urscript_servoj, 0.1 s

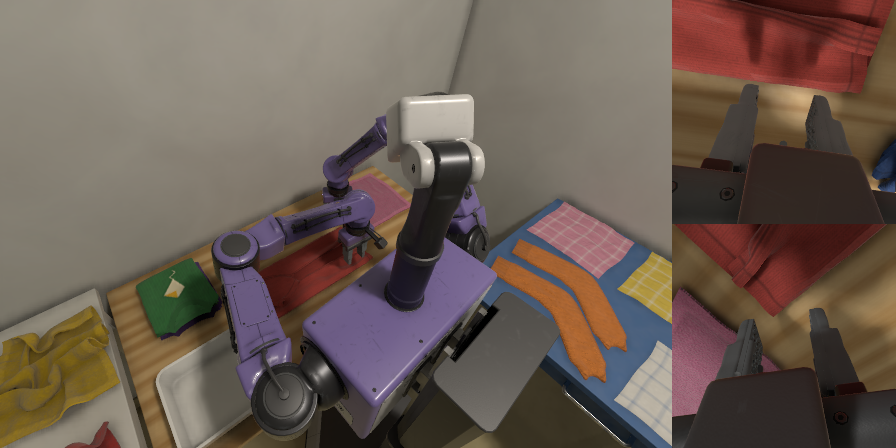R joints 147 8 6 110 -3 -45 -119, 477 -235 73, 0 0 -100, 59 81 0, 40. L joints 97 -10 83 90 -53 -100 123, 321 -163 77, 0 1 -100, -12 -99 -1, 40. Torso joints 643. Base. Camera -85 285 865, 50 -46 -73, -67 -75 1
servoj([2.5693, 0.1313, 0.1086, 1.9181, -0.0606, -0.7916, -2.0742]) # right
rq_move(147) # right
servoj([1.6846, -0.1754, 1.4572, 1.5776, -0.9169, -1.7412, 2.1496]) # left
rq_move(147) # left
set_torso([0.643])
set_base([0.000, 0.000, 0.0000])

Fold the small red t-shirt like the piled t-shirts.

servoj([2.5411, 0.1678, 0.1315, 1.9228, -0.1452, -0.7717, -2.2015]) # right
servoj([1.6413, -0.2607, 1.4504, 1.4638, -0.9561, -1.7317, 2.1569]) # left
set_base([0.000, 0.000, -0.0003])
